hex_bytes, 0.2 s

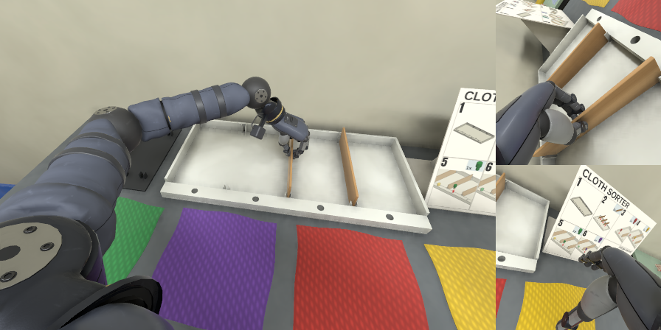R 461 329 194, 0 100 0, 53 0 85, 96, tips 15 -12 123, 21 106 124, 4 106 125, -13 107 122, -28 104 102. L 129 468 503, 5 99 15, -99 3 17, 0, tips 16 -39 124, 24 -54 125, 7 -54 125, -10 -43 55, -22 -42 51. Base. Head 32 46. Camera 518, 0 72 70, 100 0 0

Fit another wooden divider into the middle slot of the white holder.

80080080080080080000080080080080080080080080080080080080080080080080780581E800800800FFF800800800800800800800800800800800800800800800800800800800800
